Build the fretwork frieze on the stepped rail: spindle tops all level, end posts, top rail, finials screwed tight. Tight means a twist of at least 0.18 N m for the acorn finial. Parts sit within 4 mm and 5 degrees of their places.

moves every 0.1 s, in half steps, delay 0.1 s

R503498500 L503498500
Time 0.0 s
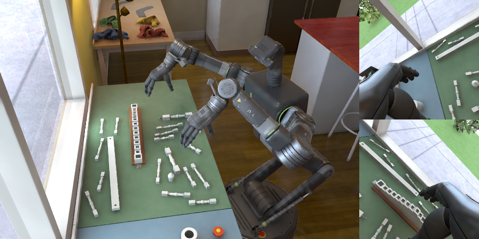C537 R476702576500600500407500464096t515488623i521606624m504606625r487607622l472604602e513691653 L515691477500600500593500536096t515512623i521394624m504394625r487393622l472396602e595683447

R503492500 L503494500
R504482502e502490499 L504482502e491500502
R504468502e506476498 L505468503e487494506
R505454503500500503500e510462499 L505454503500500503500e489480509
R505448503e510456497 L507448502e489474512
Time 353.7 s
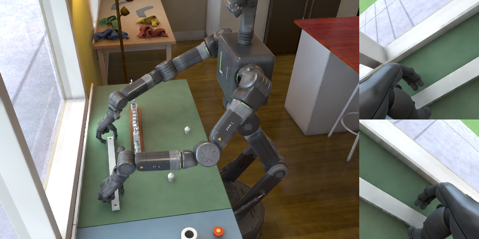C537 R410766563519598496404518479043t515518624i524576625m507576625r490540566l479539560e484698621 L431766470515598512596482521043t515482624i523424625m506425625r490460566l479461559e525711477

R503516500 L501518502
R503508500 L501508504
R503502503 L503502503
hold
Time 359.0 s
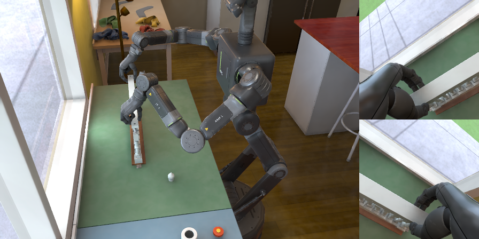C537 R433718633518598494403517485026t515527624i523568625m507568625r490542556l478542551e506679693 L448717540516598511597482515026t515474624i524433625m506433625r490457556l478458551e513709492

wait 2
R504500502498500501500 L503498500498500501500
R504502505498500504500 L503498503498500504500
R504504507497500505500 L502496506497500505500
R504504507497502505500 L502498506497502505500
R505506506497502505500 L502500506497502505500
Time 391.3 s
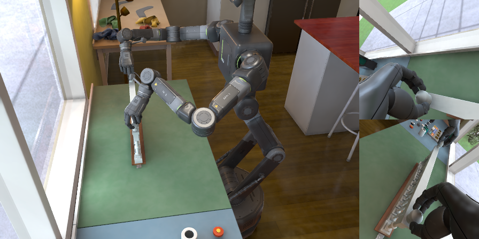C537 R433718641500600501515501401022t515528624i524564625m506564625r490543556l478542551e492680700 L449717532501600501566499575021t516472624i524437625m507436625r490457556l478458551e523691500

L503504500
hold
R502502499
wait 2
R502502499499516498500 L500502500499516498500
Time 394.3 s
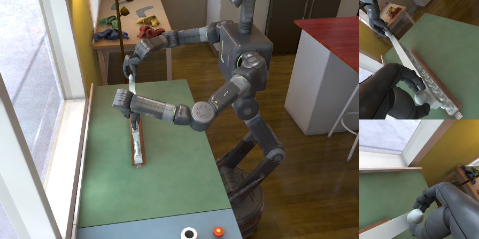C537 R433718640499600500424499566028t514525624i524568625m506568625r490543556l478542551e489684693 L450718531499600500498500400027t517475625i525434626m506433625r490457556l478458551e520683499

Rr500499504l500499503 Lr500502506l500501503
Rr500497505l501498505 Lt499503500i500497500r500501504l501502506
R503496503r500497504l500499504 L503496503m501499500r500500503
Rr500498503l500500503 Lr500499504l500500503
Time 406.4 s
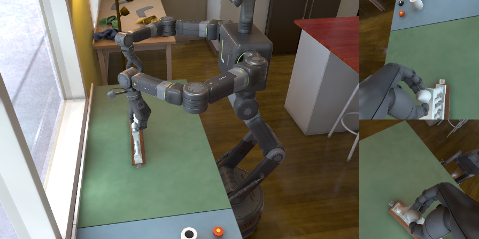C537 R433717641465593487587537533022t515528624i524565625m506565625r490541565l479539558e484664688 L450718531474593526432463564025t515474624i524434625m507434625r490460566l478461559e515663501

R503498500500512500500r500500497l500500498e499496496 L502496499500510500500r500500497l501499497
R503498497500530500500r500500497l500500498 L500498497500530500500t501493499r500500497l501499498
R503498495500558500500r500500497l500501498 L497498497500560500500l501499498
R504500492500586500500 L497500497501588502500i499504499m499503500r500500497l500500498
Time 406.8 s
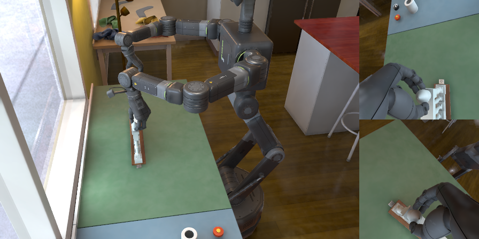C537 R433717641464593491590537523022t515528624i524565625m506565625r490541561l479540555e484664688 L450717531477593529440463571024t516473624i524433625m507434624r490460561l479460555e515662501

R504500492500606500500r500501497l500501498e503508503 L495498497501606502500
R501500492500614500500e502504506 L493498498501614502500t499493498r500499497l500500498
R498498491500616500500 L492498499500614500500
R496498493500616500500r500501499l500501499 L491498502500614500500
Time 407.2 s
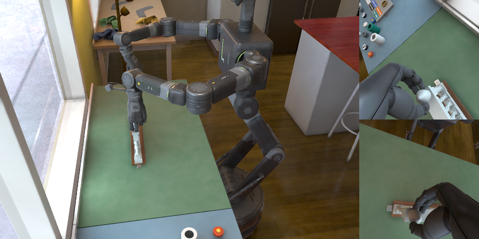C537 R434717641466593515585537463022t515528624i524565625m506565625r490542558l478541553e484665688 L449718531499592538497462592024t516473624i524434625m506435625r490459558l478460553e517662498

R495498494500616500500 L493498504500614500500r500499499l500499499
R495500497500614500500e509500523 L495498507501616502500e516498484
R495498497498614501500 L496498508501616502500e512498487
R494498500500614503500 L496498508501616502500e508500491
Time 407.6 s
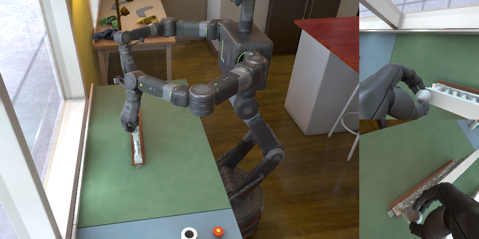C537 R433717640486593535538537415022t515528624i524565625m506565625r490542557l478542552e486666691 L449718531525592529560462570024t516473624i524434625m506435625r490458557l478459552e520662495

R493498501501614502500 L498498510501614502500e508506494
R491500502500616500500 L501498510501614502500e505508496
R493498504500616500500 L502498509501614502500e502508499
R494502505500616500500 L502502509500616500500e494508505
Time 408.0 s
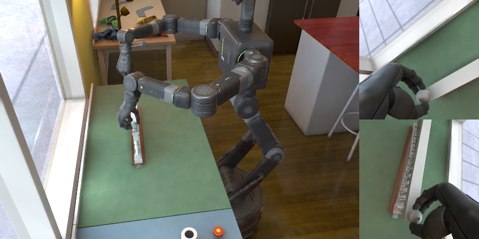C537 R432717640512593536470538412022t515528624i524565625m506565625r490542557l478542552e488664696 L448717532538592505592462511023t516472624i524434625m506435625r490458557l478459552e522662493

R495498507500614500500 L505500509500616500500
R496498508500614500500 L508500509500616500500
R496498511500614500500 L508500509502614499500
R498498510501616502500 L509500508502616499500
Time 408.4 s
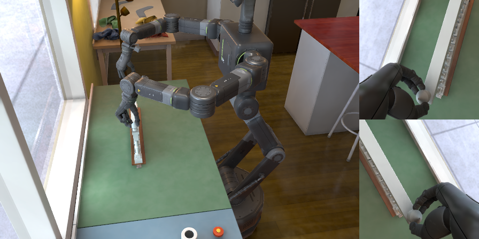C537 R432717641533593518419538454022t515528624i524565625m506565625r490542557l478542552e489664700 L448718533531593478576462447022t516472624i524435625m506435625r490458557l478459552e521664495

R501498510500616500500e499488498 L511500507500616500500t498493499m501502499r500499499e481504521
R503498510500616500500e498490494 L514500504501616502500
R505498509500616500500e494490490 L514498501500616500500
R506498508500616500500 L513500500502616499500
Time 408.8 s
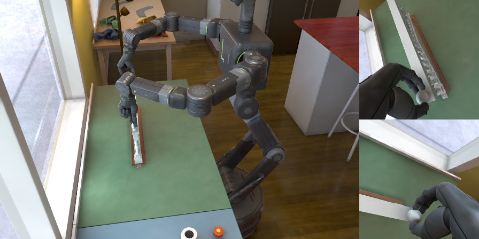C537 R432717642537593491410538521022t515528624i524565625m506565625r490542557l478542552e489662701 L449717533508593463520462409022t514472624i524435625m506435625r490457556l478459552e518665498

R508500506502616499500 L513500500502616499500e481506524
R509496508502616499500 L513498497502616499500e482494523
R508498504502616499500 L509500495500616500500
R510500502500614500500 L508502494500614500500
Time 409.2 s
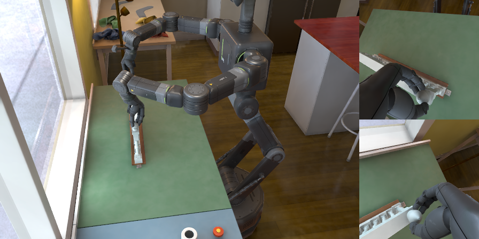C537 R432717642521593469448538577022t515528624i524564625m506565625r490542557l478542552e488661698 L450718533482593468453463420022t514472624i524435625m507435625r490457556l478459552e515665501

R513498502500614500500 L509500492500614500500
R511498501500616500500 L508500491500616500500e492492509
R510498499500604500500 L505500490500604500500e498492504
R509498498500584500500 L504500492500584500500e497490503
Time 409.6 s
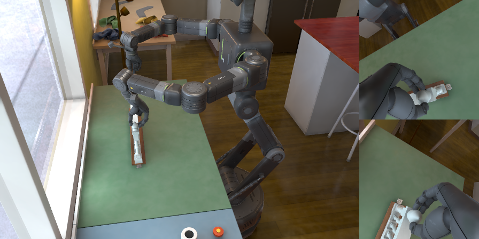C537 R433717642495593463513538592022t515528624i524564625m506565625r490542557l478542552e486663693 L450718532464593489412463472022t514472624i524435625m507435625r490457556l478459552e513665503

R507498499500558500500t501505499i500498499m500498499 L503500495500558500500t500496499i500502500m500502500
R506498500500534500500t500499500i500499500m500499500 L503500497499536498500t500501500i500501500m500501500
R504498499500516500500i500501500m500501500 Li500499500m500499500
Rt500499500i500502500m500502500 L502500499500506500500t500501500i500497500m500497500
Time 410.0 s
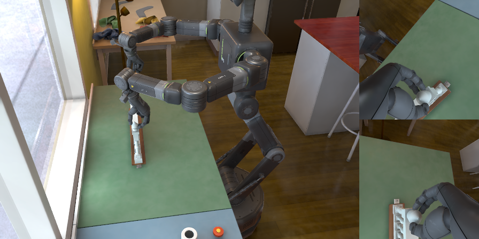C537 R433717642482593467544537582024t514526625i524565625m506565626r490542557l478542552e485665691 L450718532463593502407463504024t515474624i524435625m506435625r490457556l478459552e513663503

Rt500498500i500503500m500503500 Lt500501500i500497500m500496500
Rt500497500i500503500m500503500 L502498499t500502500i500497500m500496500
Rt501492500i500508500m500508500r500498502l500499501 Lt500507500i500493500m500493500r500501502l500501502
Rt501494500r500499504l501497503 Lr500502506l500500503
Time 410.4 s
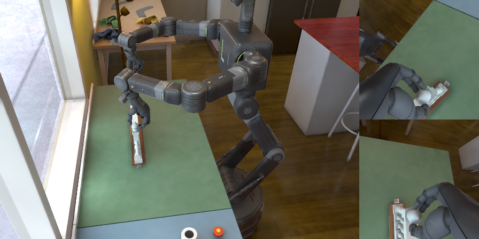C537 R433718642482593467545537581030t514524625i524568625m506569626r490542557l478542552e485665691 L450718532463593503407463506030t514476624i524431625m507431625r490457556l478459552e513663503

Rl500499503 Lt500504500l500501503
Rr500500502l500499502 Ll501502504
R501498502500490500500r500500502l500500502 L503498500498488501500r500500502
R498498501500470500500 L503498503498470501500r500500502l501501504
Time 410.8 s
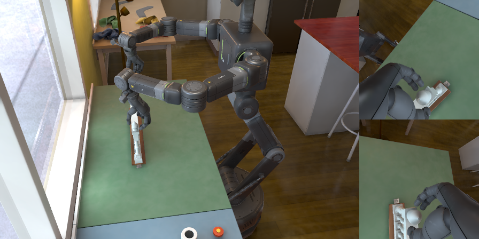C537 R433718642482593467545537581041t515519625i524574625m506575626r490541561l478540555e485665691 L450718532463593503407463505040t514481624i524426625m507426625r490459562l479461556e513663503

R497498503500444500500r500500502l500500502 L502498506500444500500t501500500r500500502l500500502
R494496502500416500500r500500502e506488513 L501496507500416500500r500500502
R494498502500398500500l500500502 L499498508499398498500r500500502l500500501
R493496501500390500500r500500502 L498498510500390500500
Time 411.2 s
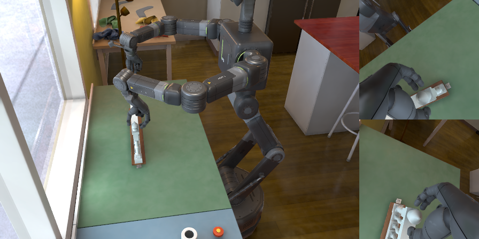C537 R433717642496593463510537592041t515518625i524574625m506575626r490541564l478540557e486664692 L450718532465593488412463469041t515481624i524426625m507426625r490459565l479461559e513664503

R493502498500390500500l501500501 L498502510500390500500
R495498497500390500500l501500501e508490522 L497498505500390500500e508506488
R495496494498390501500r500499501 L495496504500390500500
R496496493498388501500 L494496502500388500500
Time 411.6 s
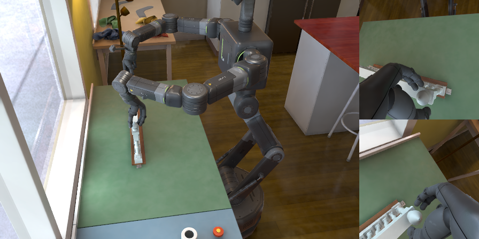C537 R432718642522593469448538577041t515518625i524574625m506575626r490541565l479539559e487662696 L450718533482593468453463420041t515481624i524426625m507426625r490459566l479461560e514665502

R496494493498388501500 L494494502498388501500
R499498493501390502500e506498510 L493498501500390500500e511494483
R501500492500390500500 L493498498500390500500
R502498490500388500500 L493498495500388500500
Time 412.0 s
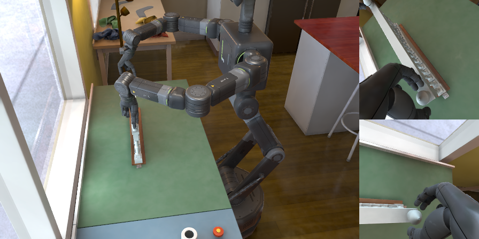C537 R432718641537593491410538523041t515518625i524574625m506575626r490540566l479540559e489662700 L449718533508593463518463409041t515481624i524426625m507426625r490459566l479461560e517666499

R504498489498388501500 L496498495498390501500
R506498492498388501500 L496498495500388500500
R508498494498390501500e495506491 L496496495500388500500e510488487
R508496494500390500500e495504488 L496496493500388500500
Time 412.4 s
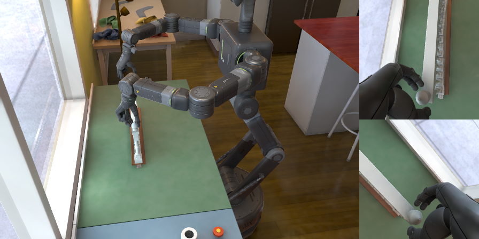C537 R432718640534593516417538459041t515518625i524574625m506575626r490540566l479540559e489664700 L449718533530593477573462443041t515481624i524426625m507426625r490459566l479461560e520665495

R508498494500388500500e493506482 L498498491498388501500
R509498495500388500500e489506478 L501498492500390500500
R512500498500388500500 L502500490500388500500
R512498498498390501500 L505498490499390498500
